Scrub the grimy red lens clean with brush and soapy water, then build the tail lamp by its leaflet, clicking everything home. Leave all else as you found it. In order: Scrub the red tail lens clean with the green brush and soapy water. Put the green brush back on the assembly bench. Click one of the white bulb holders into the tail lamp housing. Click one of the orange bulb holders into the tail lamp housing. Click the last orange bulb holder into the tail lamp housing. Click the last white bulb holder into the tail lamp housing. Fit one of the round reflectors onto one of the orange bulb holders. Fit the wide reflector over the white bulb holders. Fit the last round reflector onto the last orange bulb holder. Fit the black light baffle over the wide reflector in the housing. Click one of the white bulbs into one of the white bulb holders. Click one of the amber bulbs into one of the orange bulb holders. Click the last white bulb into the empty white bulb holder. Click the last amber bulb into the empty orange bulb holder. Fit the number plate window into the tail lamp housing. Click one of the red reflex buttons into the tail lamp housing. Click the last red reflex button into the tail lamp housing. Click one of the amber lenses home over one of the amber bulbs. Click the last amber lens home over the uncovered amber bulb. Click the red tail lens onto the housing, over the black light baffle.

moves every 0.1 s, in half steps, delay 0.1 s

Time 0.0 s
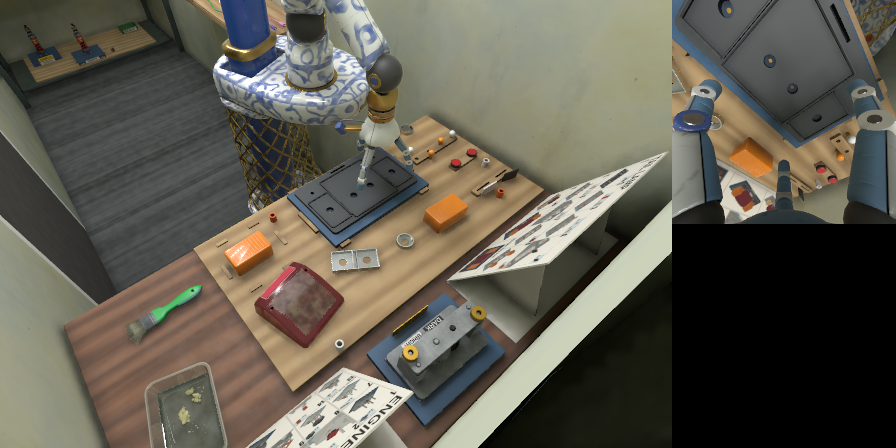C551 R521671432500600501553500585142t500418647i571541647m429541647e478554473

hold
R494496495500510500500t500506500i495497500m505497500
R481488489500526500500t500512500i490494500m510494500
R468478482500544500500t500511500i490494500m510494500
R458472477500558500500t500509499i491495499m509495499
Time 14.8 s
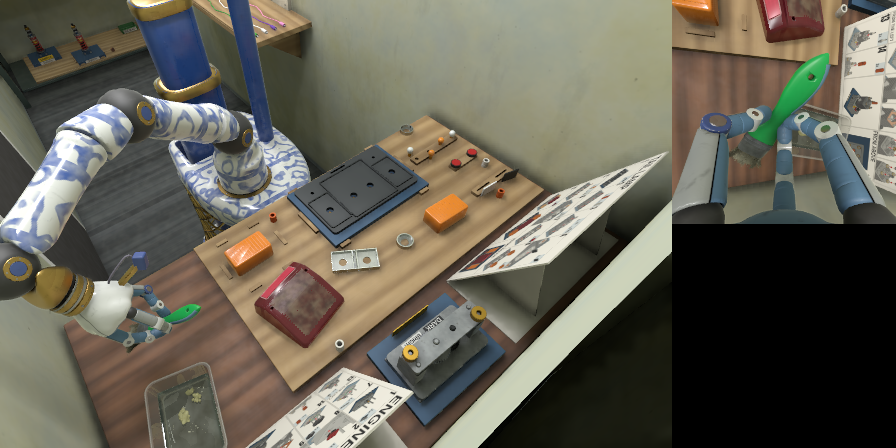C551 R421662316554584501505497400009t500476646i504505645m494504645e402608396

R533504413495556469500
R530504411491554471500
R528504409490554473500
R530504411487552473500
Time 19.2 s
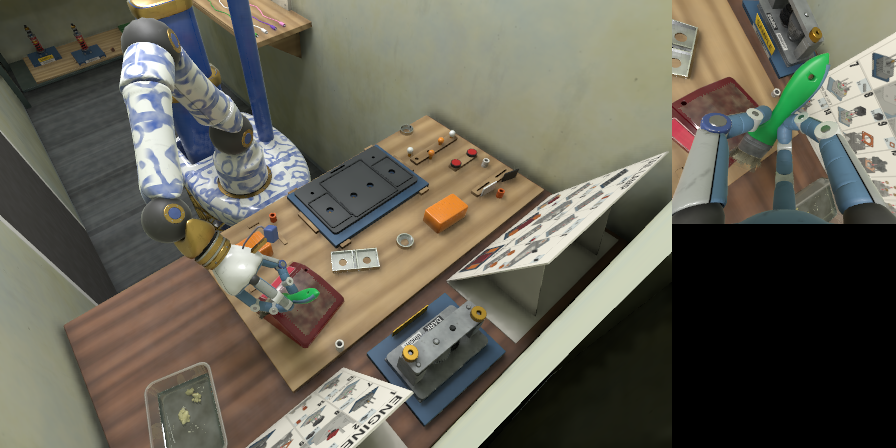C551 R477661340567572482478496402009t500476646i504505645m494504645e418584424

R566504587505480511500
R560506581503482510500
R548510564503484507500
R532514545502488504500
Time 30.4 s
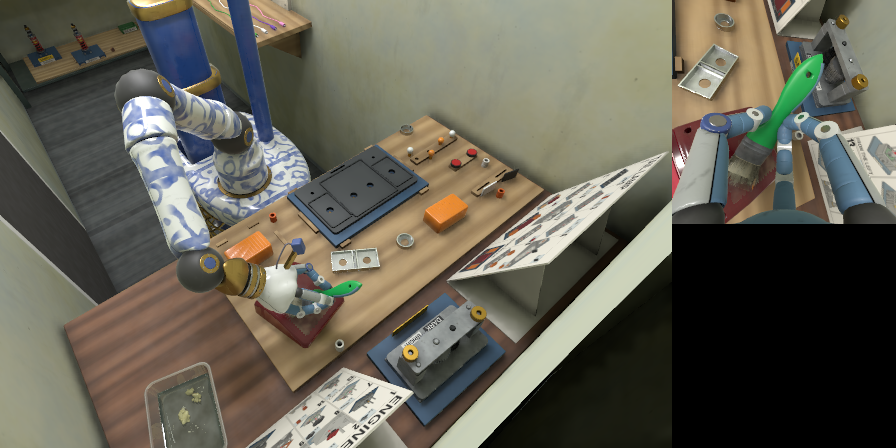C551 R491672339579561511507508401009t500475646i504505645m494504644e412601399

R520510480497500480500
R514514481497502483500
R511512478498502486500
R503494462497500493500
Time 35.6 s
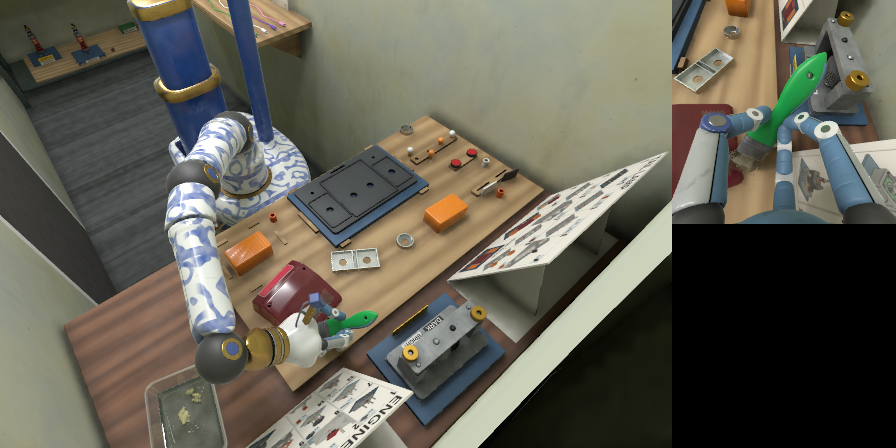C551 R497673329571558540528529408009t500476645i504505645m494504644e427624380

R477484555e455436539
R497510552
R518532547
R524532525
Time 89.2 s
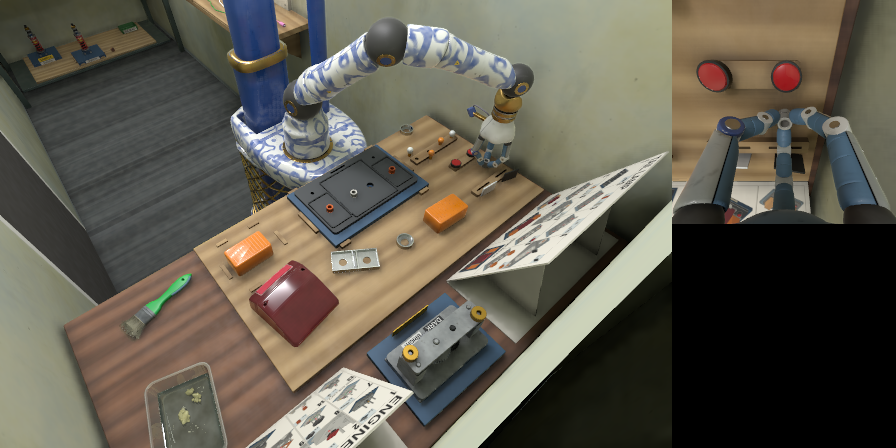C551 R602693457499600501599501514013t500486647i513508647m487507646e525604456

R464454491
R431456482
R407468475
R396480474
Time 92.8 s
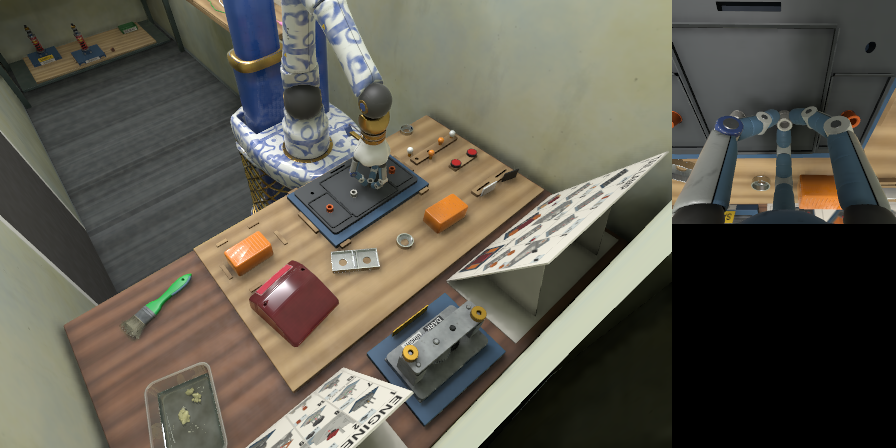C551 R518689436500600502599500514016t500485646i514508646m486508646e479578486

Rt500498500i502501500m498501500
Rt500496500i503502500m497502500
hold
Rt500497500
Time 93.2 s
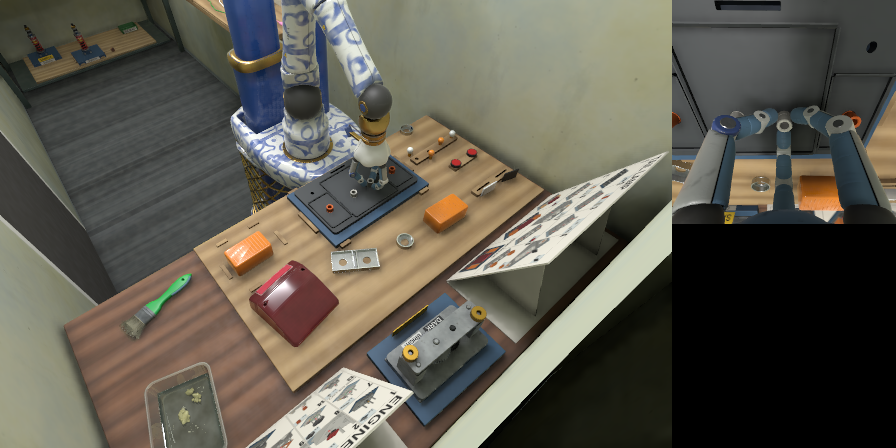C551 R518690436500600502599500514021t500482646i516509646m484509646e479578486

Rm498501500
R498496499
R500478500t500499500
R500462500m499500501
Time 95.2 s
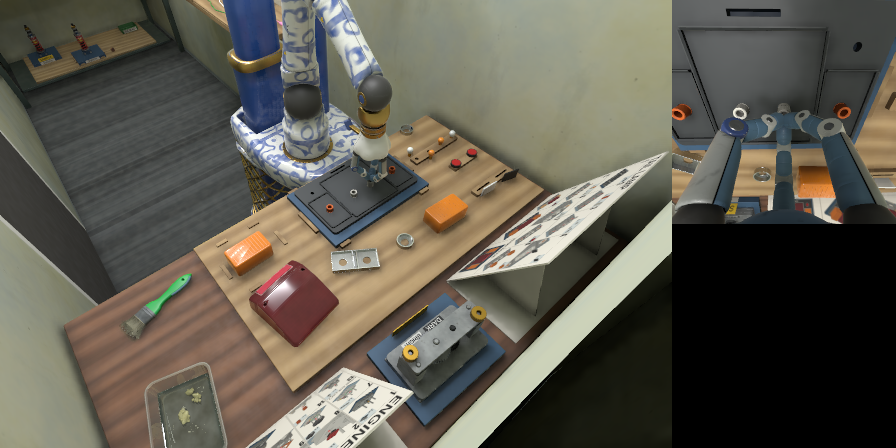C551 R518684436501600503599499514002t500491645i507504645m492505645e479577490

R502518501496500502500t500498501i502501501m499501502
R500520503
R499522502i504502502
R500524500i504502503
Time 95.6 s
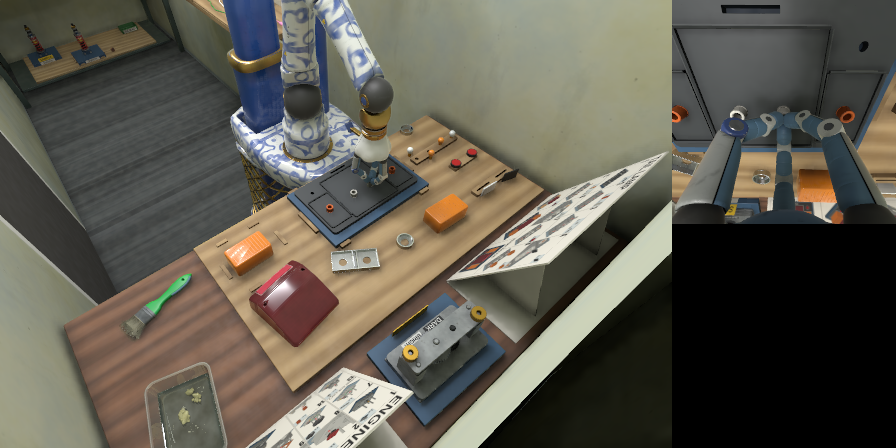C551 R518687436500600501599500514002t500491645i506504644m491506646e479577488

R500522500t500497502i505503504
R500522500i506503504
Rt500499501i502501502m503498499
Rt500502499i498499499m507496496
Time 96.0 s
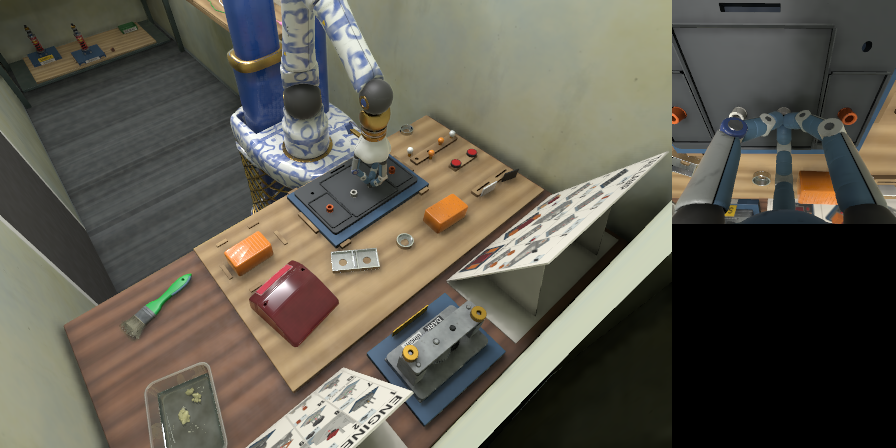C551 R518687436500600500599500514002t500491645i506504643m491505646e479577488

hold
R500512500t500499500i501500501m504498498
R500492500t500489502i510506503m494503500
R502476494502506501500t500478503i521512504m482510501
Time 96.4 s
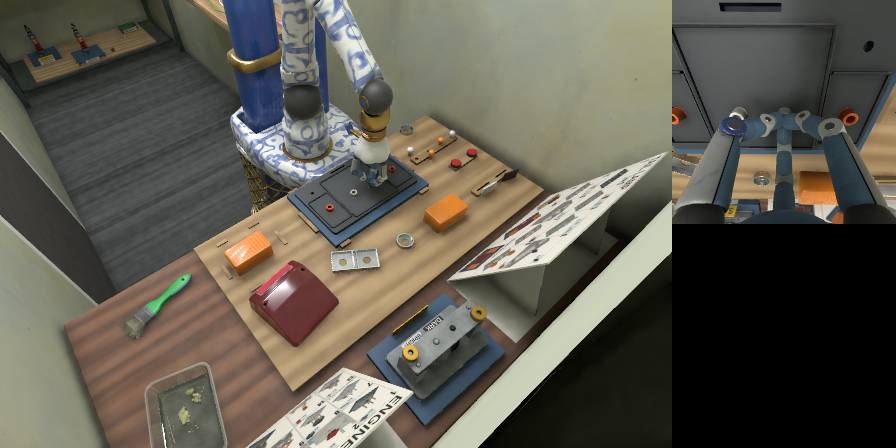C551 R518687436499600501599501514004t500489645i507504644m492505645e479578489

R507468480500514500500t500477502i522513503m478512502
R517476456500530500500m483510501
R529488429500546500500
R536496413500558500500
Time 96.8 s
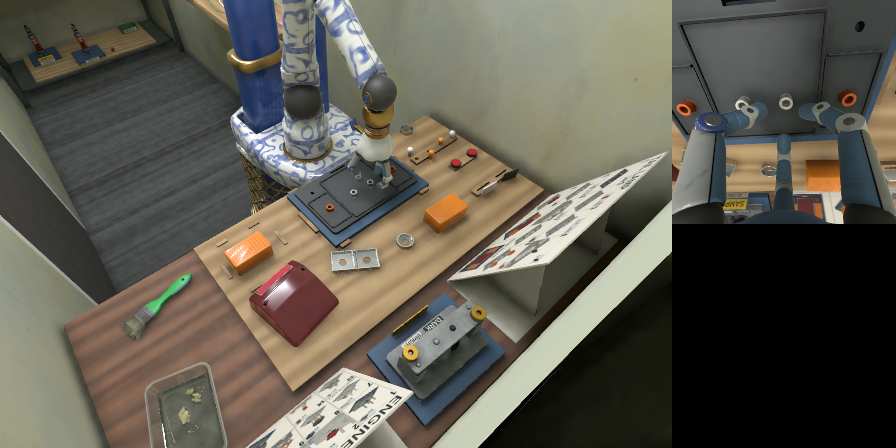C551 R522682427499600501600501493051t500466647i528516647m471517647e479578481

R540498408500562500500e506520396
R540500408497564500500e508526400
R538504407497564500500e515532407
R537512408498562499500e524536416
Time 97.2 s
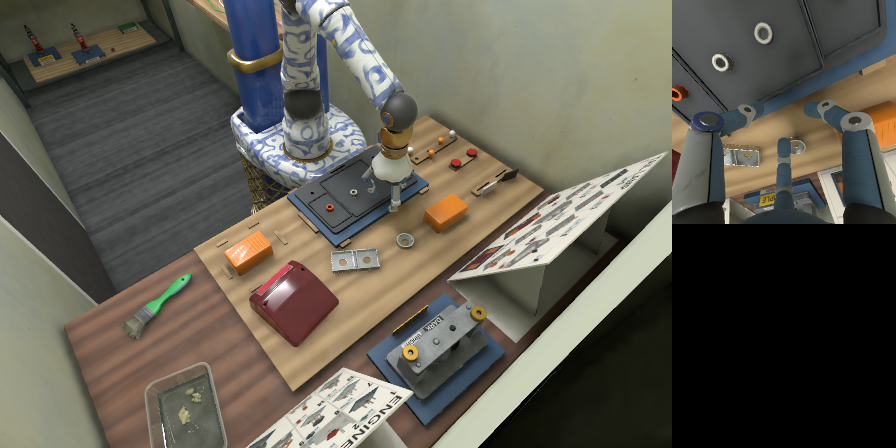C551 R529682410498600501589502455053t500466647i529517647m470517647e482583460

R537520411498560499500
R531530426497550500500
R521538451497532500500
R510532475498516499500
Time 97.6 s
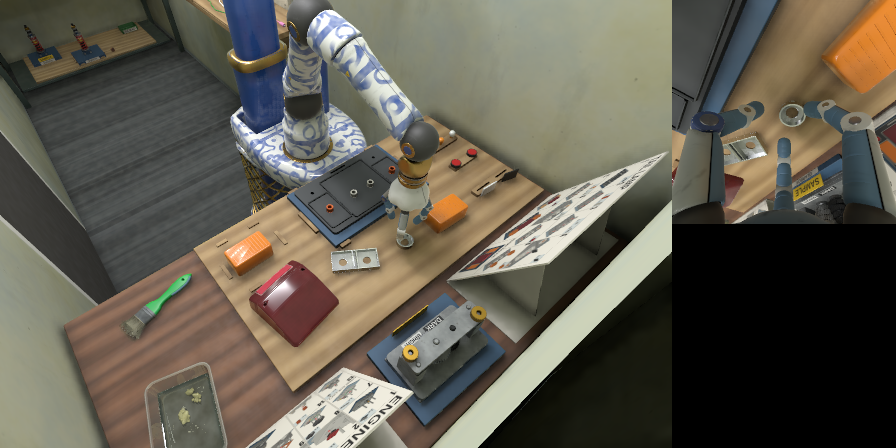C551 R537688393498600502564503423053t500466647i529517647m470517647e488591446

R504516491498506499500
hold
hold
hold
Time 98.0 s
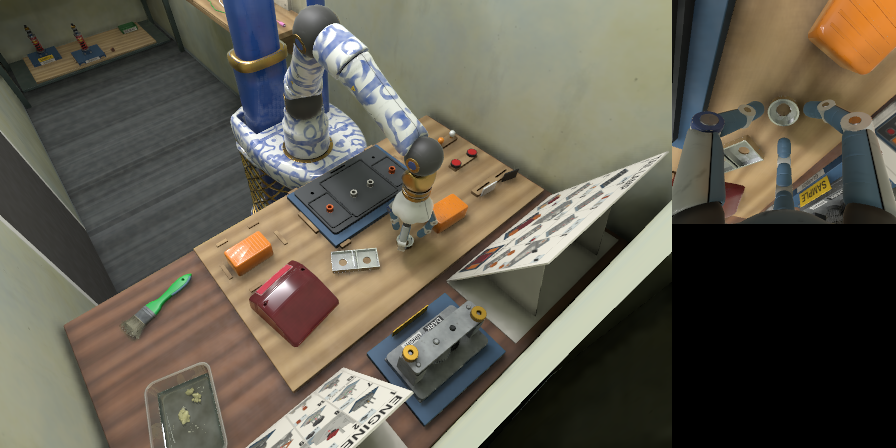C551 R537690391499600501561502421053t500466647i529517647m470517647e489592445

R499520502498500499500
R497538500
R497530500
R499512502
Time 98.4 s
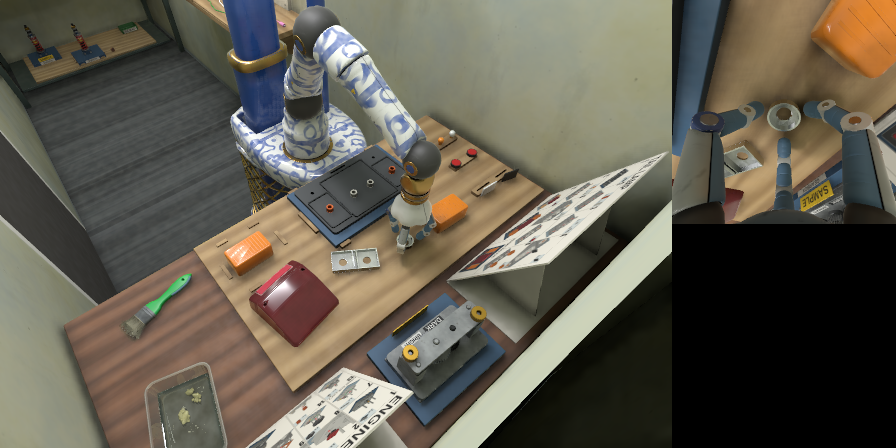C551 R537695391499600501561501421053t500466647i529517647m470517647e489594443

hold
R500500500i501500500
Rt500503500i498498500m502499500
Rt500506500i496497500m504497500
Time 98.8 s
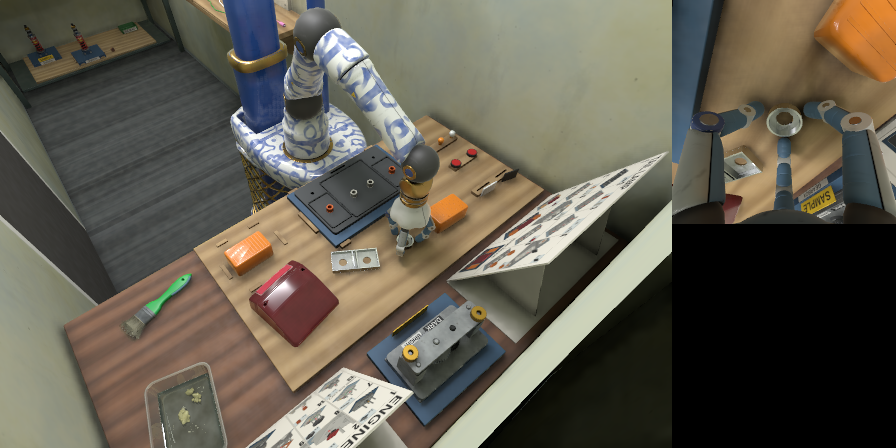C551 R537696392499600501561501421053t500466647i529517647m470517647e489593443

hold
Rt500506500i496497500m504497500
Rt500506500i496497500m504498500
Rt500506500i496497500m504498500
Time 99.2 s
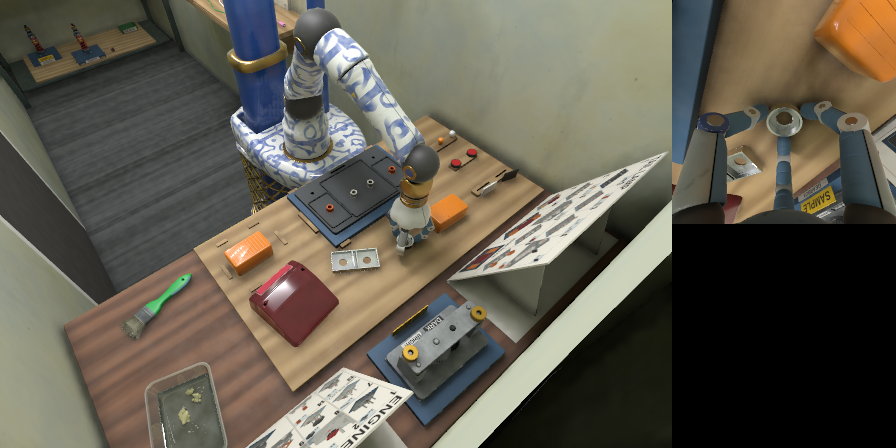C551 R537696392499600501561501421041t500473647i525515647m474514646e489593443

Rt500501500i498499500m504498500
Rt500503498i495497498m504498498
Rt500506497i492495496m507495497
Rm506496497
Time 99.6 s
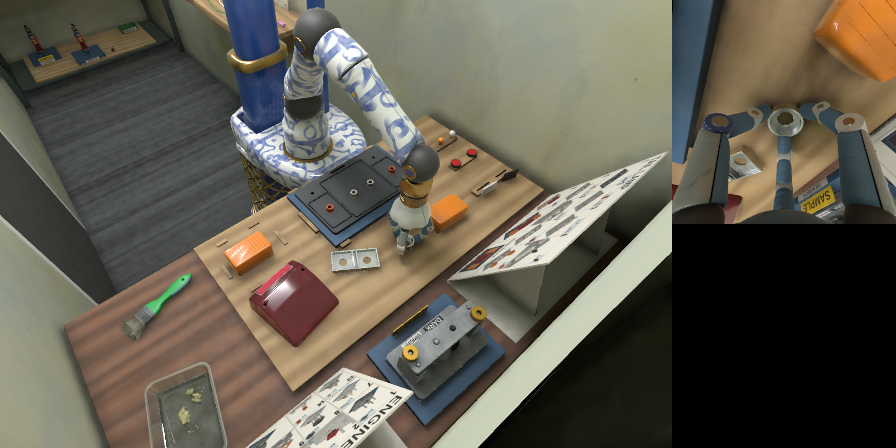C551 R537696392499600501561501421038t500475647i524514647m476514647e489594443

R500496500i493496497
R496474502
R488452506
R460442521
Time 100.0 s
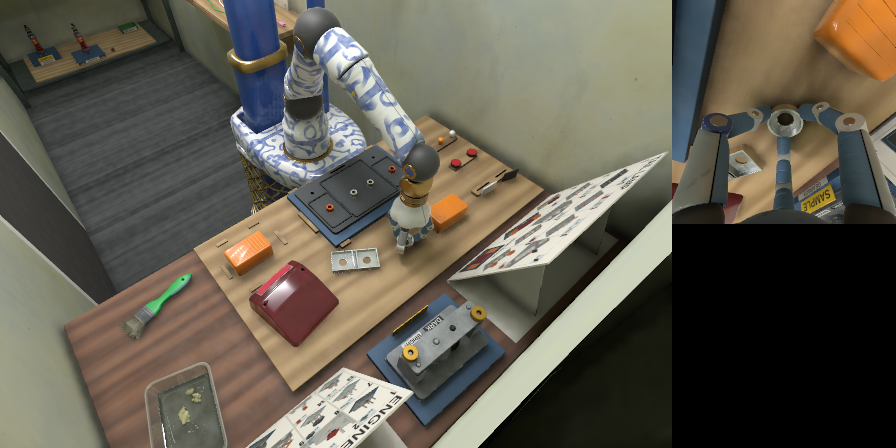C551 R536691392499600500561501421037t500475646i524514646m476513646e488591446

R433444535
R412458547
R404476551501500498500
R398490552
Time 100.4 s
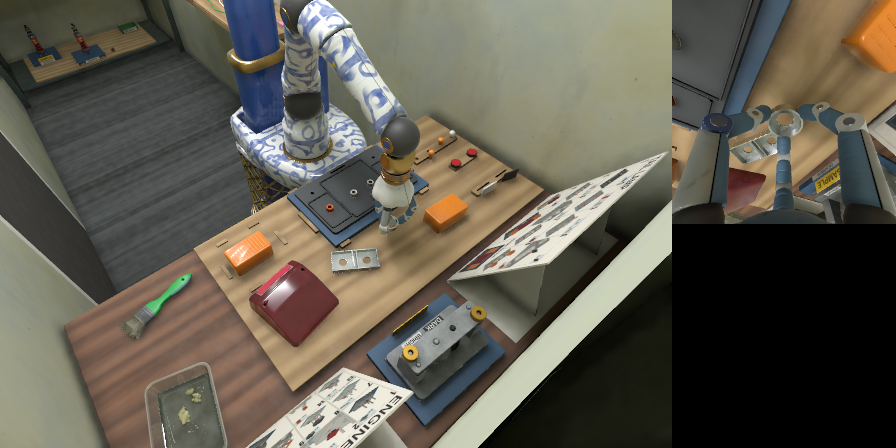C551 R519682401500600500561500421037t500475646i524514646m476513646e480583462

R395498553
R400504553
R405508550
R425512539
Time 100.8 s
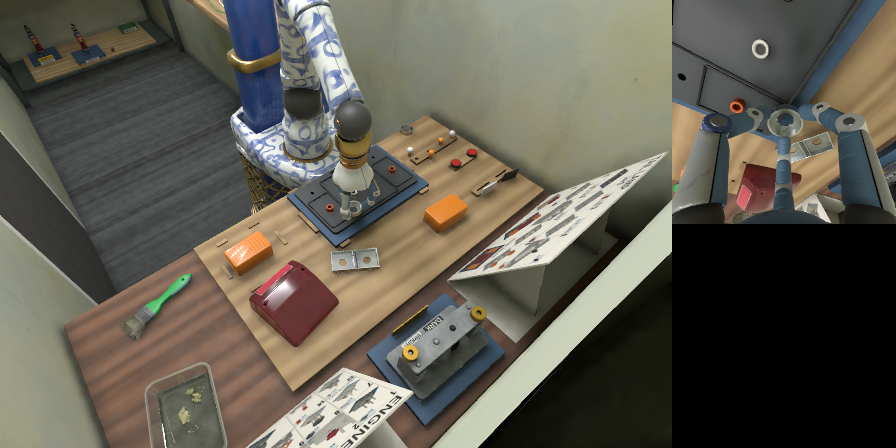C551 R498682412501600500561499421037t500475646i524514646m476513646e476578478

R448516527
R473512513
R489504505
hold
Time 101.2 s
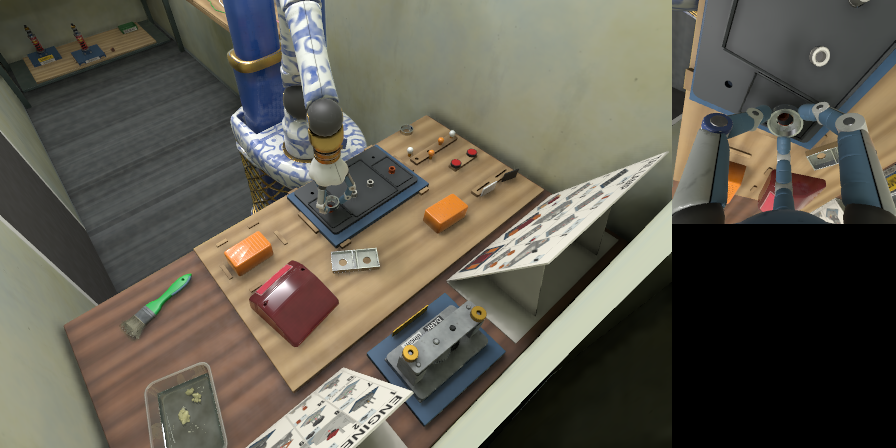C551 R491685415501600501561500421037t500475646i524514646m476513646e476578481

hold
R500510500500500503500
R502520501499500504500
R502524501
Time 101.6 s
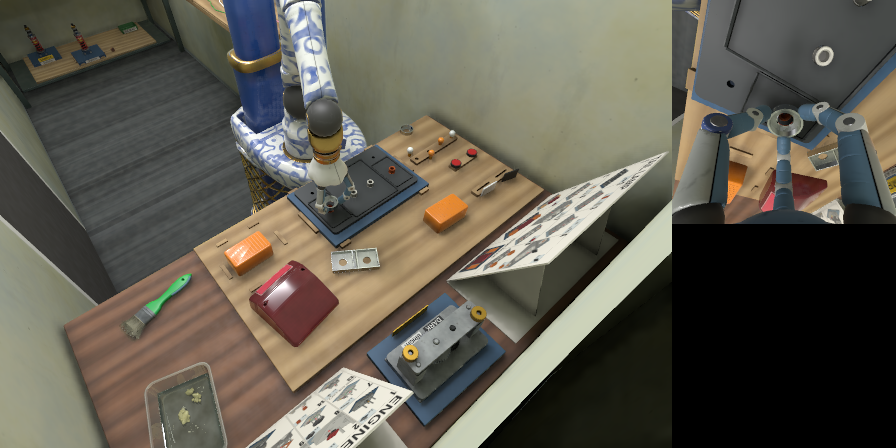C551 R491687415499600501561501421037t500475646i524514646m476513646e475578480

R500520500499500502500
R500512500
hold
hold
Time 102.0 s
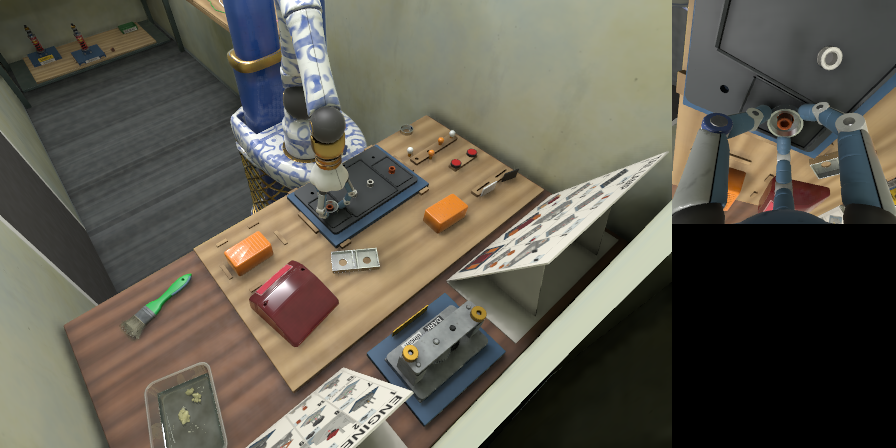C551 R491689415498600500561501421037t500475646i524514646m476513646e475578478

Rt500504499i495497499m505497498
Rt500501500i498499500m502499500
Rt500499500i501500500m499500500
Rt500499500i501501500m499501500
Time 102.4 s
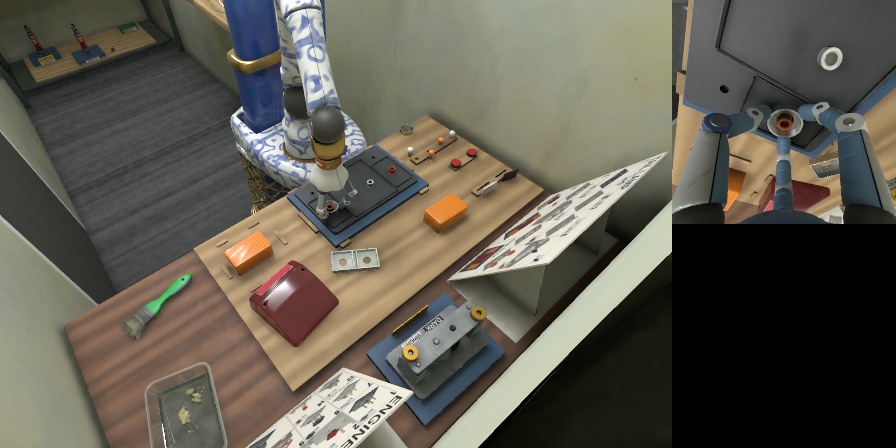C551 R491689415498600500561501421039t500474647i524514646m475514647e475578478

Rt500498500i502501500m498501500
Rt500498500i503502500m498502500
Rt500497500i504502500m498502500
Ri504502500m499501500
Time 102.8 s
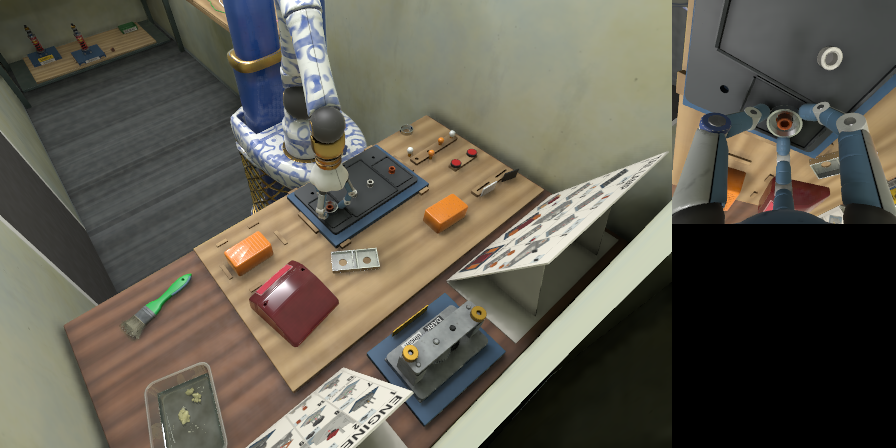C551 R491689415498600500561501421043t500472647i525515646m473515647e475578478

Ri504502501
Ri504502501
R500500500i505502501
R500488500
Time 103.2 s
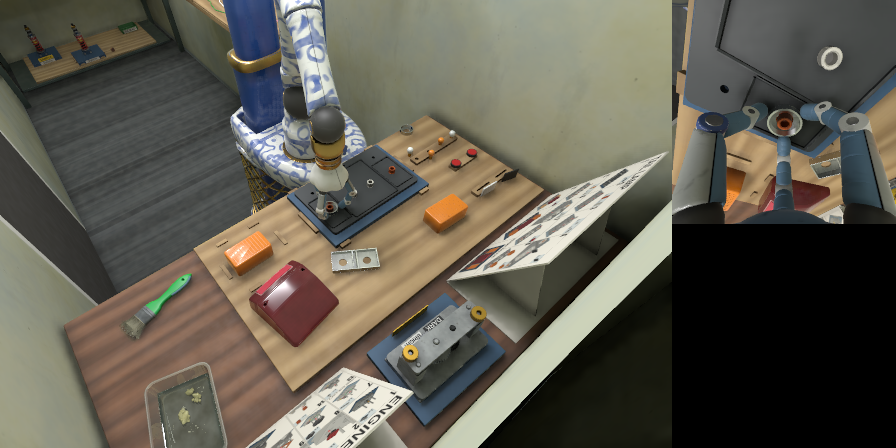C551 R491689415498600500561501421045t500470647i525515646m473515647e475578478

R500476500i505502501
R500480500t500499500i501500501m501500500
Ri498499500m501500500
Rt500499500m500501500
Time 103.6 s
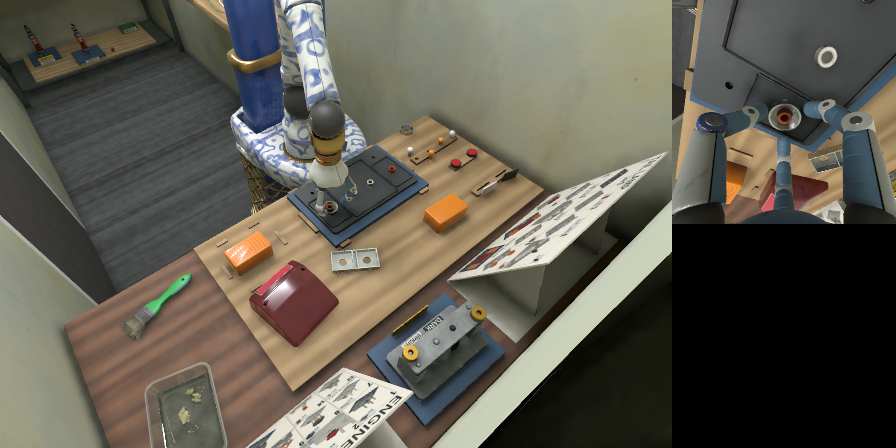C551 R491686415498600500561501421048t500470647i529517647m473515647e476578481

Rm499500500
R501498498500502500500t500497500i501501500m498501500
R508490479500510500500t500492500i506504500m493504500
R516484455500518500500t500486500i511506500m489507500
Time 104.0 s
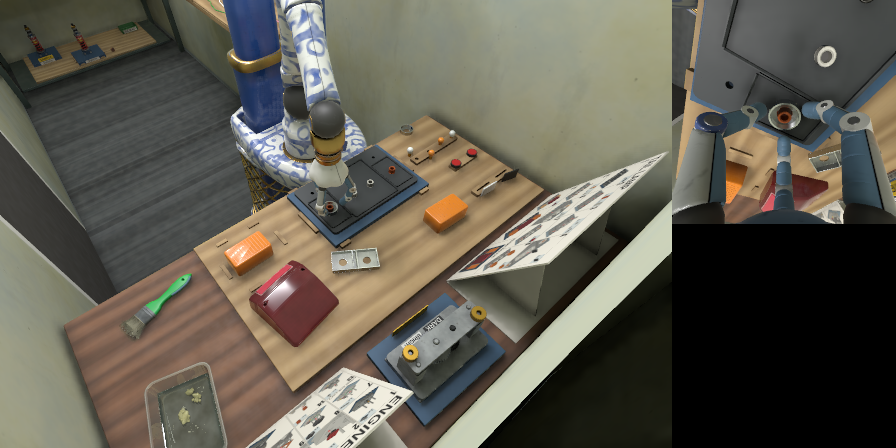C551 R491686415498600500560501420049t500468647i528516646m472516647e476578479

R527486426501530498500t500483500i514508500m485509500
R532492407501538498500t500485500i513508500m487508500
R537498398500542500500m491505500
R537502398498542499500i505503500e500534404
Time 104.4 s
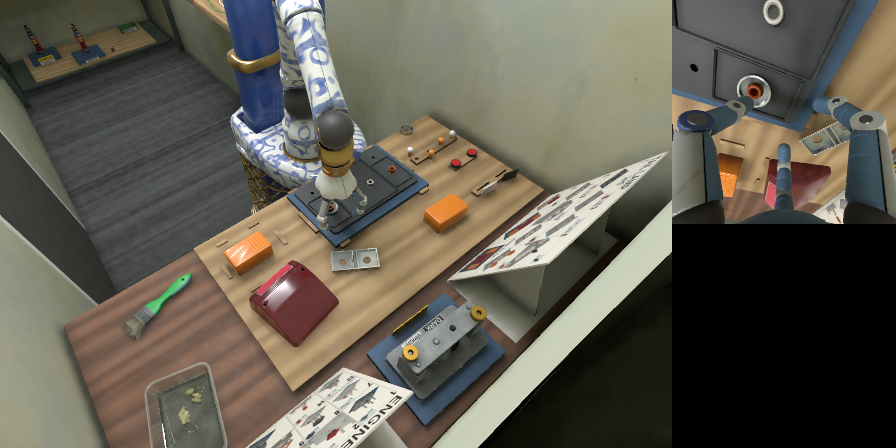C551 R497683399499600502540502409084t500449647i543525647m457525647e475582462

R537510401498542499500e505540407
R534520409498538499500e511544417
R526532433498528499500
R515534459497516498500
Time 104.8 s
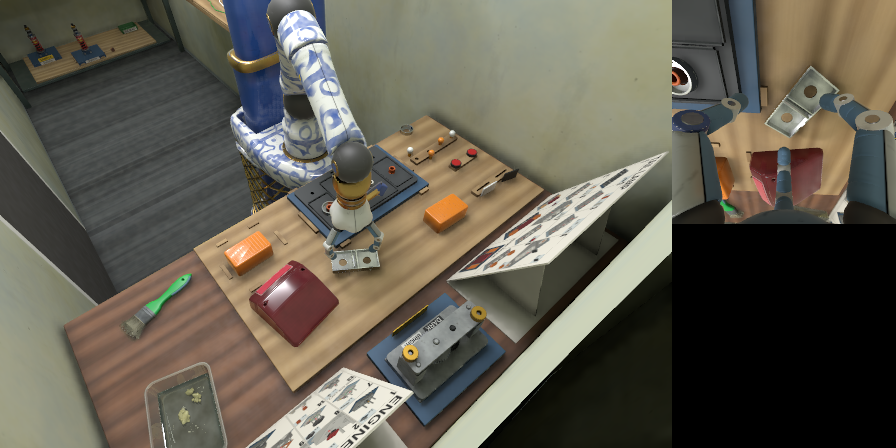C551 R505686379499600503513503401090t500447647i546527647m455526647e477591444

R506522482496508499500
R502508494497502500500
hold
hold
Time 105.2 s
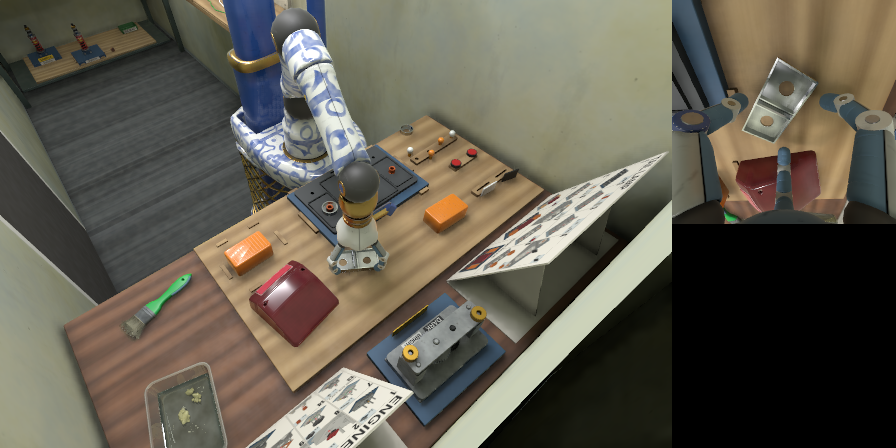C551 R506690375499600501508501400090t500447647i546527647m455526647e478593442

R499520502
R498538503
R499532502
R499510502498500499500
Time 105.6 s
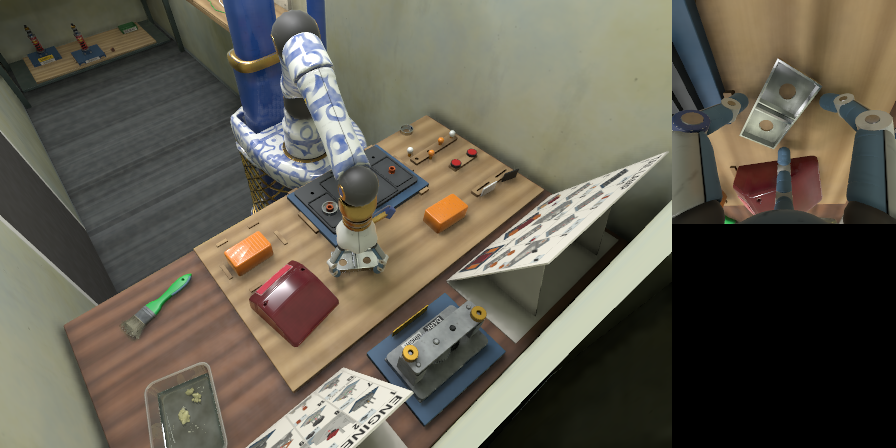C551 R506695375499600501508502400090t500447647i546527647m455526647e478594440

hold
hold
Rt500502500i498499500m502499500
Rt500504500i496497500m504497500
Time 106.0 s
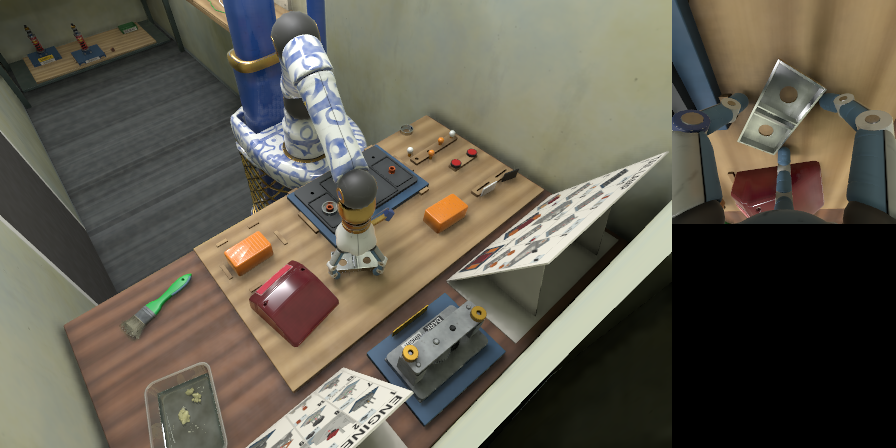C551 R506695376500600501508501400090t500447647i546527647m455526647e478594441

Rt500504500
Rt500504500i496497500m504497500
Rt500505500i496498500m504498500
Rt500505500i496498500m504498500
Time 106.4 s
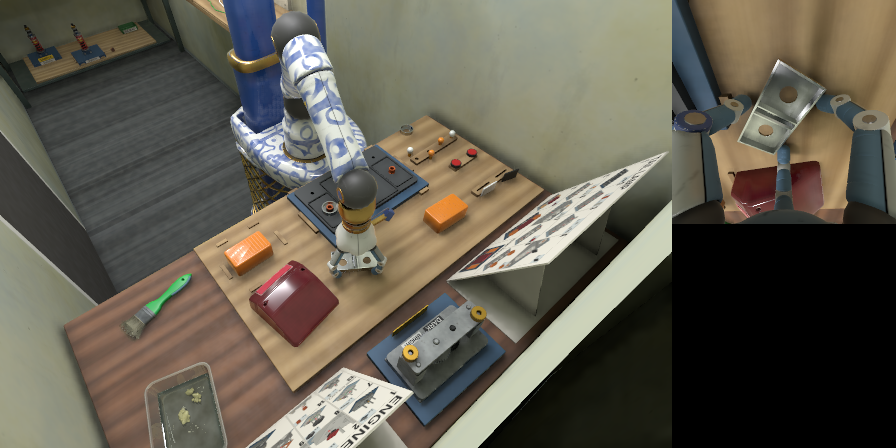C551 R506695376500600501508501400079t500452647i541523647m459523647e478594441

Rt500505500i496498500m504498500
Rt500501500i496498500m504498500
Ri496497500m500499500
Ri496497500m499500500
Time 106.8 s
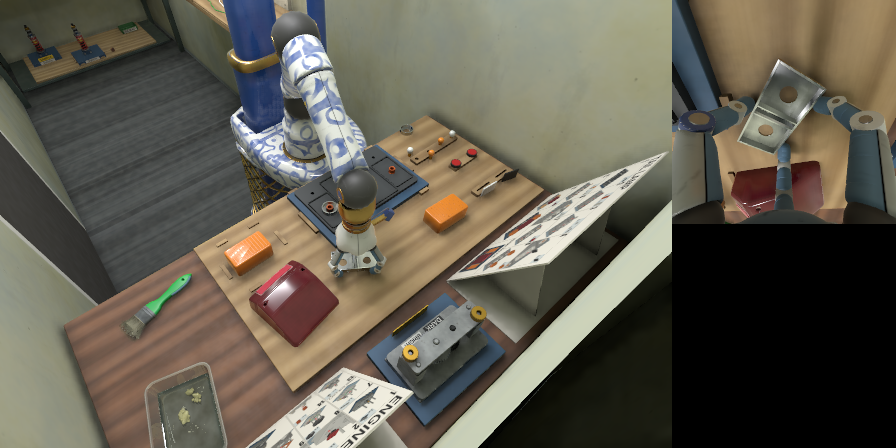C551 R506695376500600501508501400073t500454647i538522647m462522647e478594441

Ri496497500m499500500
Ri495497500
hold
Ri495497500
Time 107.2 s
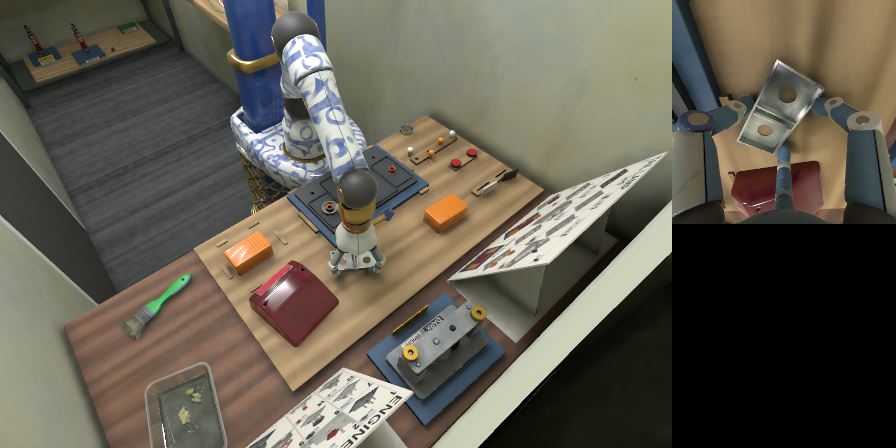C551 R506695376500600501508501400072t500454647i535521647m461522647e478594441

Rt500503499i497497499m503498499
Rt500507499i494495498m508495499
R500496500t500509498i492494497m509495498
R500480503t500509499i491494498m508495499
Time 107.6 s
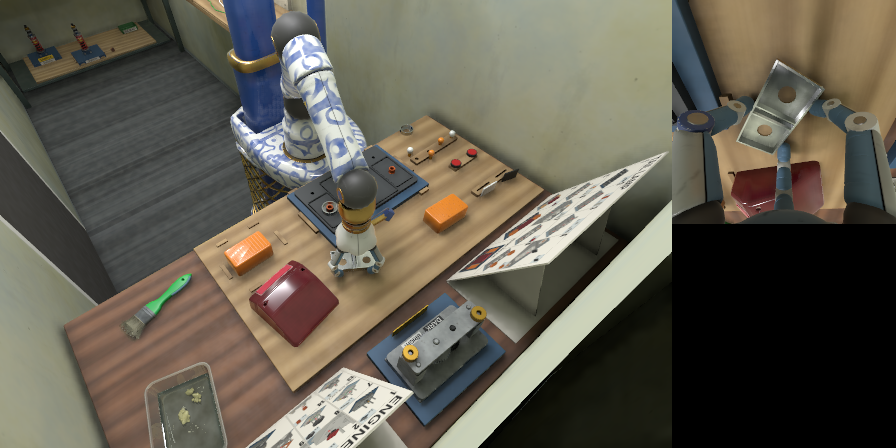C551 R506695376500600501508501400068t500454647i533521647m465521646e478594441

R503458510500496500500t500510499i492493498m505496499
R507446535500488500500t500509499i494492498m503496499
R510444561500480500500
R512456583500476500500
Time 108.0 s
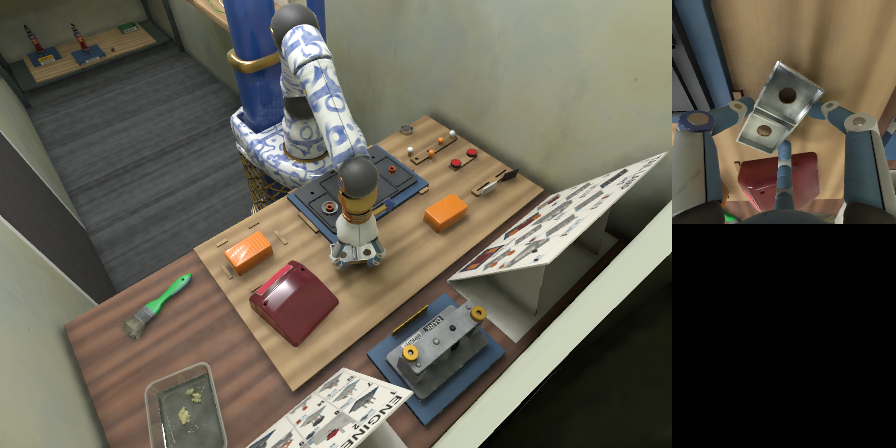C551 R507687380500600500514500401065t500455647i531521646m467520646e478588450

R516472593503472500500
R517486599503470500500i496491498
R516494601502468501500
R516498601500468500500
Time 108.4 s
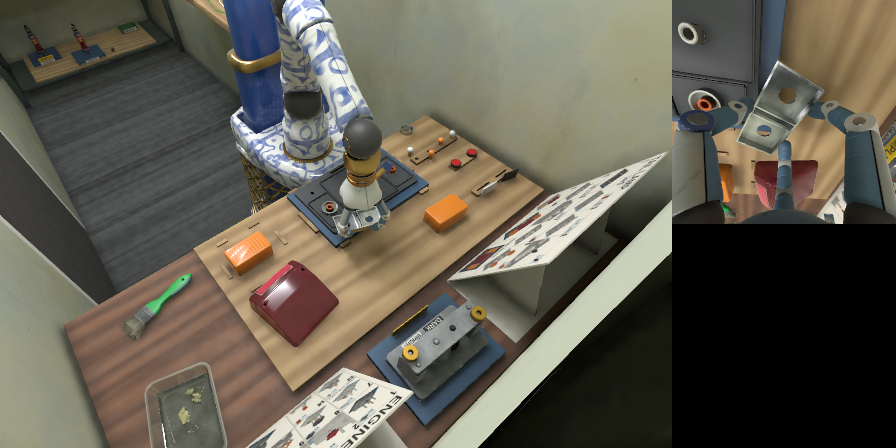C551 R510682400500600500533500406065t500455647i531520646m467520646e478581467

R519502600501468498500m502495500
R516504598503470500500
R513508591503472500500
R513512571503478500500
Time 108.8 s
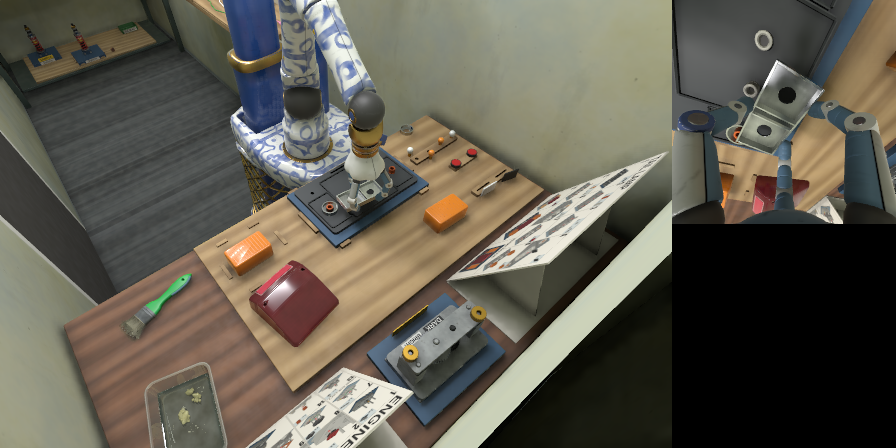C551 R513682423500600500556500417065t500455647i531520646m467520646e478578483

R509514549503484500500
R504510522i496491498m501496499
R501504508
hold
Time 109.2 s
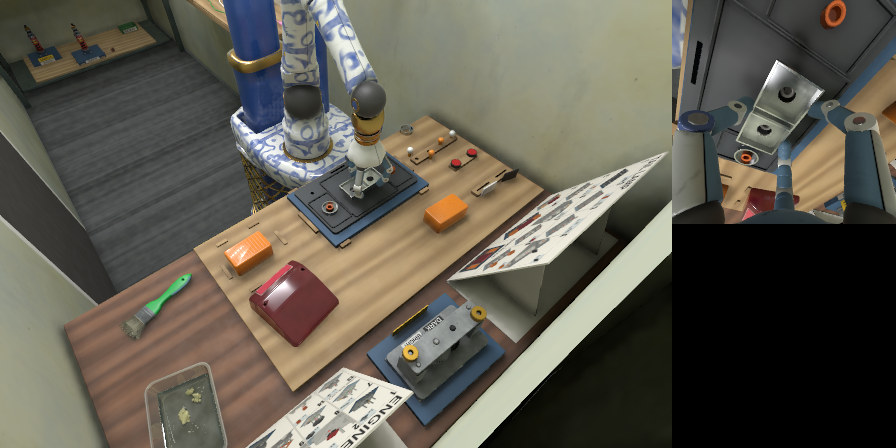C551 R514684429500600501561500421065t500454647i531520646m467520646e478577487

hold
R501506498500500503500m500495500
R502514497499498504500
R502516497499498504500
